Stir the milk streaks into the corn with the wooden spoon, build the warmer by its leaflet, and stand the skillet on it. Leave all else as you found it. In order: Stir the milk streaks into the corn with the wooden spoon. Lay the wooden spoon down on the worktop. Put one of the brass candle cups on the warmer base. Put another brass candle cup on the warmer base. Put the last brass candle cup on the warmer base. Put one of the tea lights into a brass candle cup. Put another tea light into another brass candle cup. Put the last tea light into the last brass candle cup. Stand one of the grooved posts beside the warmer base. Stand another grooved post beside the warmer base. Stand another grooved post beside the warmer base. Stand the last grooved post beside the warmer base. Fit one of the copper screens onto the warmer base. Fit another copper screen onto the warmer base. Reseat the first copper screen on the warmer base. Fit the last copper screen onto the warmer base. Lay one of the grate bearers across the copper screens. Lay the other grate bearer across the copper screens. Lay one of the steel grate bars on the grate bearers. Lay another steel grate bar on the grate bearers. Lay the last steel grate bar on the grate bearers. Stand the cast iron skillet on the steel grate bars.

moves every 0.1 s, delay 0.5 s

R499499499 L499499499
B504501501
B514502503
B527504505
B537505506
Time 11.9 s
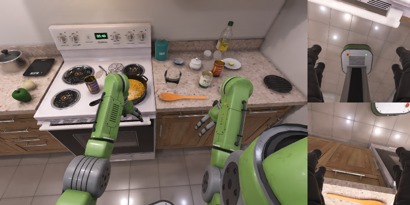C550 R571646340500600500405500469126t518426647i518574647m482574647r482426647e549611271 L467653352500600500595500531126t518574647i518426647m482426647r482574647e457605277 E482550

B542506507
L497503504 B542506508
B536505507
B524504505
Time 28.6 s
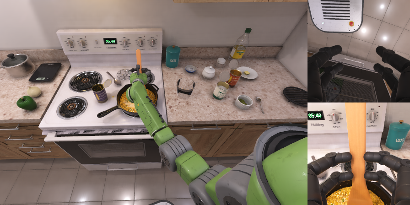C550 R481633427498526597600500502017t518482630i518515629m482516629r482483630e521622300 L446701250500600500405500469059t518538647i518462647m482462647r482538647e465624177 E482550

hold
hold
R499499476
R496499453
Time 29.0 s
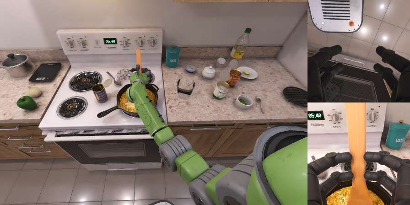C550 R481633427498526597600500502017t518482630i518515629m482516629r482483630e521622300 L446701250500600500405500469059t518538647i518462647m482462647r482538647e465624177 E482550

R492499448501500500500t500516488i500479490r500527477
R490497459
R507499482
R527500506
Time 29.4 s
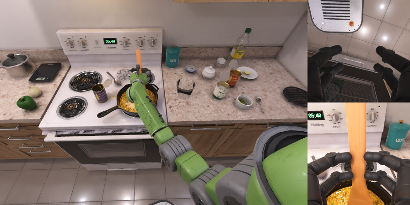C550 R481633426498526597600500502017t518483630i518515629m482516629r482483630e522623297 L446701250500600500405500469059t518538647i518462647m482462647r482538647e465624177 E482550

R536501525
R533500537
R522499545
R510499549
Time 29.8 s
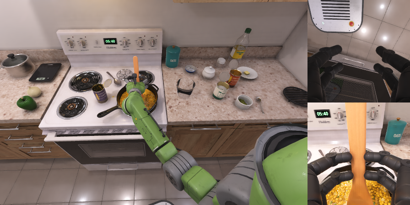C550 R478633407498525597600500502017t518483629i518516629m482516629r482483630e526628286 L446701251500600500405500469059t518538647i518462647m482462647r482538647e465624178 E482550

R496498550
R483499547
R470499539
R460499528
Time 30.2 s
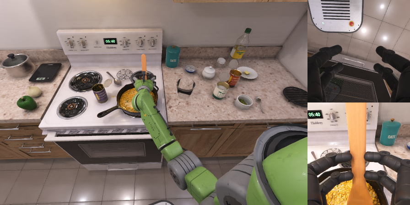C550 R491633419498525597600500502017t518483630i518516630m482516629r482483629e528626293 L445701250500600500405500469059t518538647i518462647m482462647r482538647e465624177 E482550

R453498511
R451497494i500478488m500476486
R456498476
R465498463
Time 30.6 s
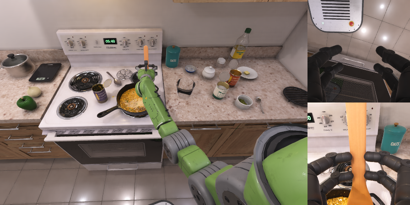C550 R488633440499525597600500501017t518483630i518516630m482516630r482483629e520615312 L446701250500600500405500469059t518538647i518462647m482462647r482538647e465624177 E482550

R478499453
R491499449
R504500448
R515499451
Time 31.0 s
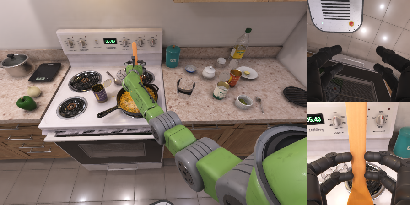C550 R469633443498525597600500502017t518483629i518516630m482517630r482483629e509609315 L446701250500600500405500469059t518538647i518462647m482462647r482538647e465624176 E482550

R528500457i500477487r500526479
R535500468t500514490i500476485m500475483
R526499487
R512499507
